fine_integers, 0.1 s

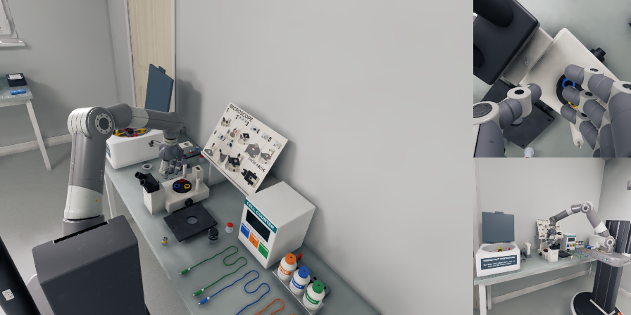R 434 -443 980, 6 4 -100, 62 -79 1, 27, tips 0 -27 175, 30 24 178, 0 24 178, -30 24 178. Base. Camera -582 32 1844, 62 -55 -56, -60 -79 12
43356,-44310,98023,-29494,-10226,-1134,2726,0,-2650,17549,3034,2413,17795,0,2406,17802,-3034,2378,17757,0,0,0

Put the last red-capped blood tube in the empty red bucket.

43410,-44319,98003,-29492,-10225,-1108,2757,0,-2713,17542,3034,2424,17790,0,2415,17796,-3034,2388,17752,-2637,2,-15
